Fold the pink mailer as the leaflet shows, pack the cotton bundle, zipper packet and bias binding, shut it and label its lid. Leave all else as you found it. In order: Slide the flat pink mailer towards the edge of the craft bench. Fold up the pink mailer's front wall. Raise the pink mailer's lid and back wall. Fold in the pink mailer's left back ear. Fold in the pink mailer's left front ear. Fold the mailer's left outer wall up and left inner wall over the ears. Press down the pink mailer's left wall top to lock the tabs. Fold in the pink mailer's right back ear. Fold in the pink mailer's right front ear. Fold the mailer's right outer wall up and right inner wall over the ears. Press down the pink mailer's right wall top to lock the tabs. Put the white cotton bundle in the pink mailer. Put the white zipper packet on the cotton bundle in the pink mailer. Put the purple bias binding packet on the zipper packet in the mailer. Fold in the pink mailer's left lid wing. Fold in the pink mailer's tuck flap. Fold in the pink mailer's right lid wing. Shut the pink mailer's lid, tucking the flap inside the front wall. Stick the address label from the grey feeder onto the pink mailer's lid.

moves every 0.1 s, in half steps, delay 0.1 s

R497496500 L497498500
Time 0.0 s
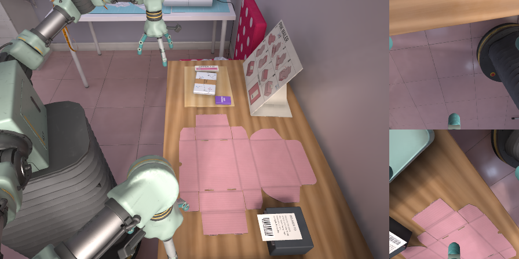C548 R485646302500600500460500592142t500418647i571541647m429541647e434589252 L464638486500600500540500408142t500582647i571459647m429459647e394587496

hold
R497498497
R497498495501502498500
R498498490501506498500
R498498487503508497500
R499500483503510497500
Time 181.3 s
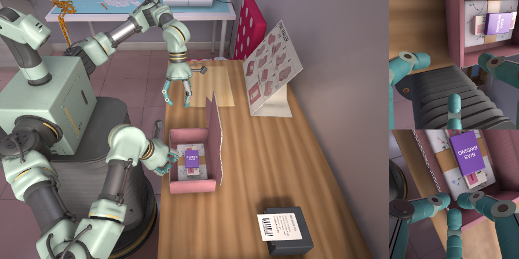C548 R483667368537586535573496432012t500486646i511507646m488507646e446631281 L491655429506591459557463427063t500540647i534480647m466480647e456608516

R546502542484442457500 L540494536474430533500e480526530
R534502528489460470500 L544498516473432538500
L545498499472432539500
L546498476472434542500
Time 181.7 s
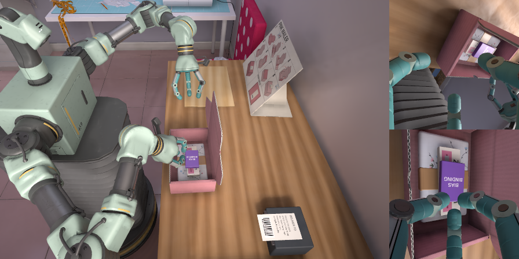C548 R491668376544579542588471463012t500485647i512507646m487508647e450632284 L499654437508585448590471467063t500540647i534480647m465480647e451613523

L542498462474438541500
L528498466482458527500
hold
hold
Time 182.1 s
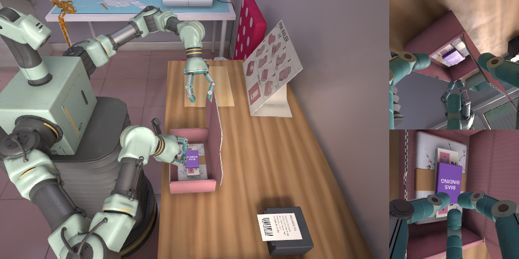C548 R492668377545579543588469465012t500485647i512507646m487508647e450633284 L507654431510578438599492507063t500540647i534480647m465480647e455618520

hold
L497498500500500500500
hold
R506510508
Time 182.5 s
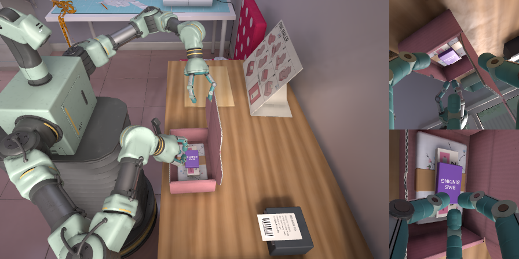C548 R492668377545579543588469465012t500485647i512507646m487508647e450633284 L507654431511578438599493509063t500540647i534480647m465480647e455618520

R519530521 L498498499
R528550532 L500500497
R531556534
R527552530 L498498499
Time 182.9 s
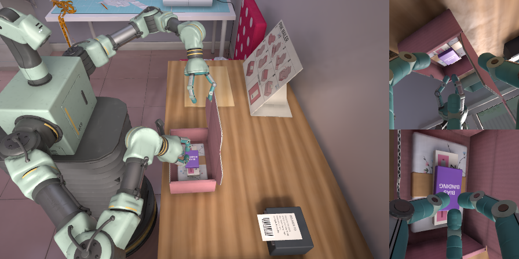C548 R495673380544579543588469465012t500485647i512507646m487508647e452636287 L507654431511578438599493509063t500540647i534480647m465480647e455618520

R518542523
R510536513 L496496499
R505532507
R502528501 L501508490
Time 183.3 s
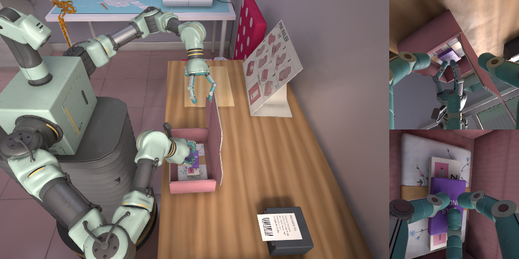C548 R499681384544579543588469465012t500486646i512507646m487508647e456641291 L507654431511578438599494509063t500540647i534480647m465480647e455618520

R501524498499500502500 L508528475
Rt500494503m497498501 L507542464
Rt500492505m495498502 L494542464499498502500
R500518497t500490505m494498502 L472528471497496500500
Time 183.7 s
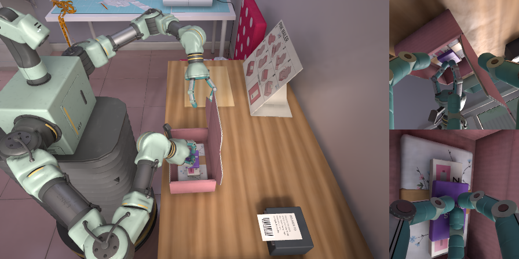C548 R499683385545578543588468465006t500492643i512507646m492508645e456643292 L508658427511578438599493509063t500540647i534480647m465480647e458620518

Rt500489506m493498503 L450514476496494499500
Rt500487506m492499503 L439504472496494499500
Rt500486507m491499503 L443500459496494499500
Rt500484508m490499504 L460498442496494499500
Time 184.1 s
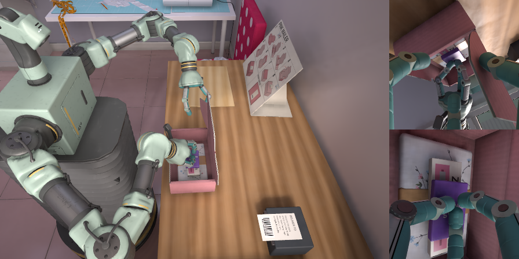C548 R500683385545578543588468465005t500492643i512507646m492507645e456643292 L501662422513576437599493512064t500541647i534480647m465480647e457622519

Rt500483508m489499504 L476494430491492498500
Rt500482508m488499504 L495496425488484495500t500497500
Rt500480508m488499504 L509498427482474493500
Rt500479508m487499505 L523500433477466491500t500497499
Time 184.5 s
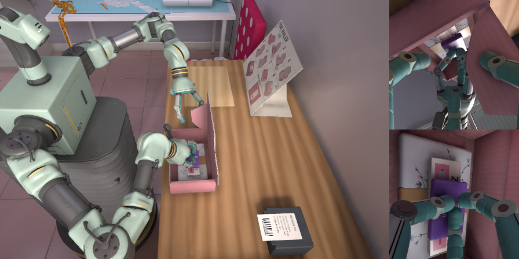C548 R500682385545578543588468465006t500492644i512507646m491507645e456643292 L496662413517574435598493518065t500542647i534480647m465480647e460622515

Rt500478508m487500505 L535500440472462490500
Rt500478508m486500505 L546500452472462487500
Rt500477508m485501505 L558500462475464487500e523550470
Rt500476508 L552500476481472489500t500502501e518540476
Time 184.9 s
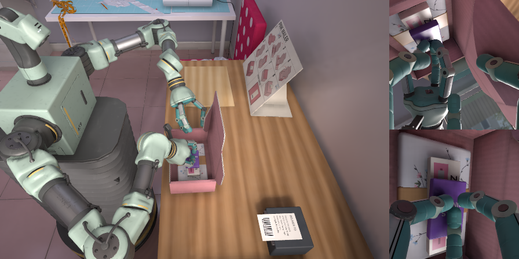C548 R500682385546578543588468465007t500490645i512507646m491505646e456643292 L502662400538561431590492542062t500537646i534480647m465480647e465628509

Rt500476507m484502504 L532498487t500503501
R494524500t500476507 L497498503500500500500
Rt500476507m484504505 L466496516510516506500t500504501
Rt500476507m484504505 L449496530519530511500
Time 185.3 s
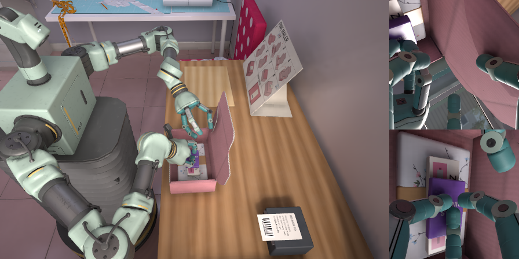C548 R500682385546577544588467465008t500489645i512507646m489505645e456642292 L509662397549554431584492553062t500538646i534480647m465480647e467632506

Rt500476507 L448496540525538513500t500504501
Rm483505505 L456496549527540512500
Rm483505506 L465496557527540512500
Rt500477507 L475496563523534509500t500501500
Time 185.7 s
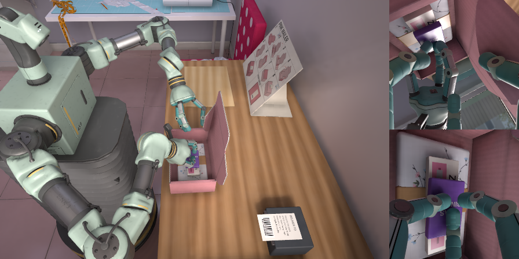C548 R500682385546577544588467465011t500487645i512507646m488506646e456642291 L499662403530566431594492533064t500541647i534480647m465480647e463623512

Rm485505506 L487496568518526507500
L493498557510518503500t500499500
Rt500479507 L497500534
Lt500498500
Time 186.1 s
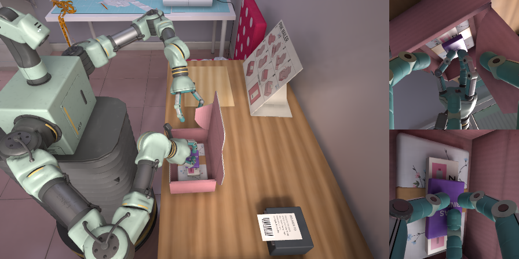C548 R500682385546577544588467465013t500486646i512507646m487508647e456642292 L496662415515575436599493515065t500542647i534480647m465480647e458620517

Rt500480507m485502505
hold
Rt500481506m486501504
Rt500482506m486500504
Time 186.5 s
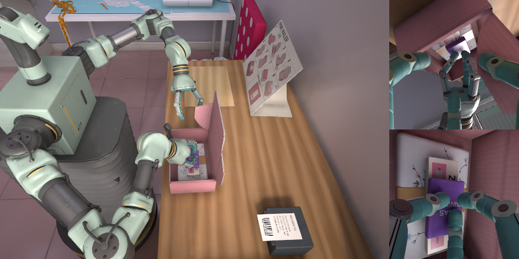C548 R500682385546577544588467465014t500485647i512507646m487510647e456642291 L496662417514575436599493514064t500540647i534480647m465480647e457620518

hold
Rt500483506m486499504 L501498498
hold
Rt500484505m486498503 L501500498
hold
Rt500485505m486497503
hold
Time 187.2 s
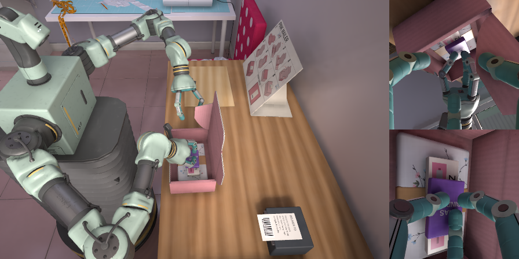C548 R500682385546577544588467465014t500485646i512507646m487510647e456642292 L496662417514575436599493514064t500540647i534480647m465480647e458620518

R493522499t500481505i504503501m482498503 L497498503t500495500i496502500m504502500
R491506498t500471503i512507500m474503501 L487494515501504496500t500487500i489506500m511506500
R488486492t500460500i518511500m464509499 L475490529503510490500t500487500
R471460478t500454498i519511500m458514498 L474490525510526472500t500486500i489506500m511506500
R460440461i514508500m465514496 L478494510516542456500t500486500i489507500m511506500e490480505
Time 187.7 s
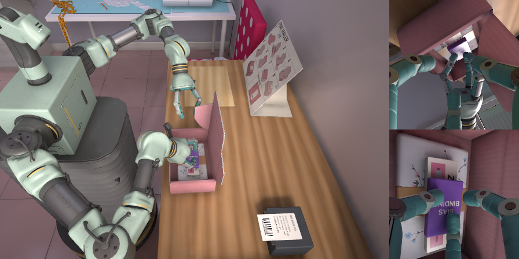C548 R500680385545578543588468465037t500471647i520512646m475511647e456641291 L494662419515575436599491511045t500530647i527484647m473484647e455620520

R458426441t500502499m475509496 L484496494521554444500t500488500i489507500m511506500
R462428424t500517501m508502501 L486496488523556441500t500493499i494503499m507504499
R475444403t500519501m520497502 L489496488525558443500t500496499i494503499m505503499
R486458389t500511500m522496503 L491498489527558444500t500496498i496502498m503502498
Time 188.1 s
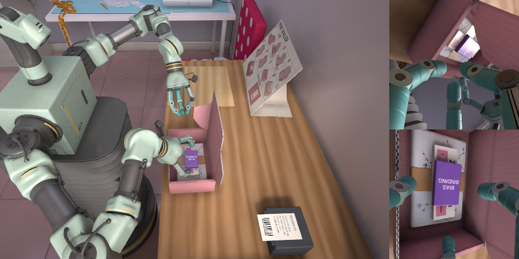C548 R493669375545579543588469465085t500449646i534520647m443524644e448633283 L491661420520577440590461479019t500516647i516491647m484491647e454616521

R497466380 L491498492527558447500t500492497i491505496m508505496
R500468385503502503500 L489498491527558447500t500498499i498501499m502501499
R504470409514514512500 L489496491530558446500t500495497i493504496m507505496e504466483
R508472441529528522500m501500500 L489498491531558448500t500505502i503498502m498499502e507464477
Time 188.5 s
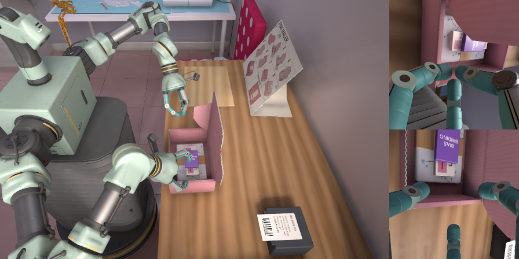C548 R492662354544579543588469465065t500460646i534520647m464520647e430631270 L490661418526579445557441442005t500510645i509495644m490494644e455612518

R512474471543540533500 L489498491533558449500e505460478
R516474487549546538500 L491498492531558451500
R515474494552548544500 L491496492533560452500m498499502
R515474497552550544500 L488498492536560452500
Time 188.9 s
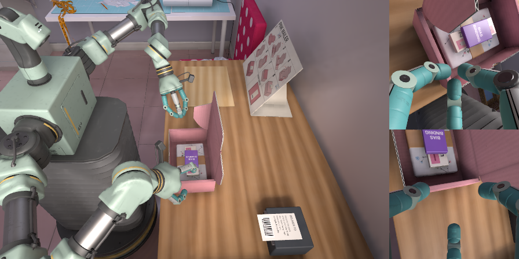C548 R494657346540575552581496442064t500460646i534520647m465520647e423632267 L489661416533580450510445417011t500514646i511493646m489494646e456604514

R513474498551548548500 L488498492537558453500
R515474497550546550500 L488498492537558453500
R515474497550544553500 L489498491537558456500e500454466
R515474497549542554500e506504502 L489498491540560455500
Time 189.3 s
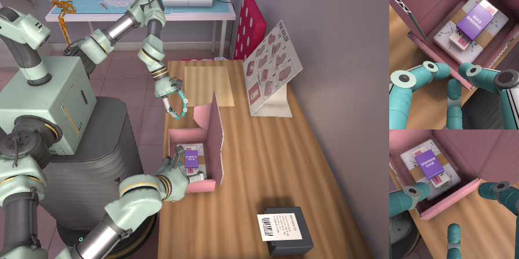C548 R497653345536568564554540426064t500460646i534520647m465520647e423634267 L487661415539580455463469412013t500514647i512493646m488493647e457597509

R515474497549540557500 L489496491542560457500
R514474496546538554500 L490496494539556460500
R508482499530526536500 L493498496528536474500
R502490501514512517500 L494498500513516488500
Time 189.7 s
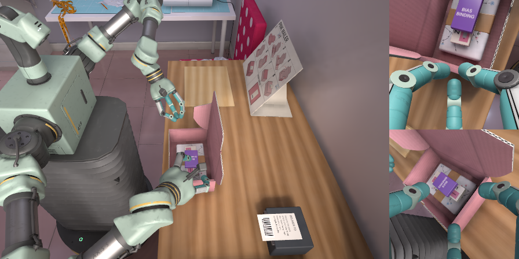C548 R500648344532559575514575435064t500460646i534520647m465520647e423635267 L486661413545580460429506430013t500514647i512493646m488493647e456588502

hold
hold
hold
hold
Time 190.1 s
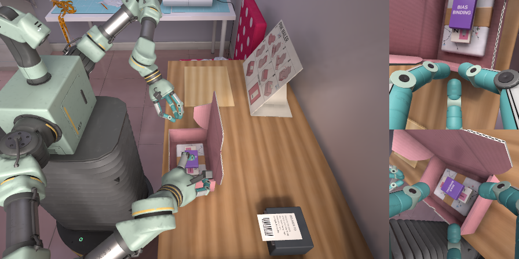C548 R501647344531556577505580440064t500460646i534520647m465520647e424635267 L486661413547580462424514436013t500514647i512493646m488493647e456586500

hold
R497498503
R499498504
L497496503
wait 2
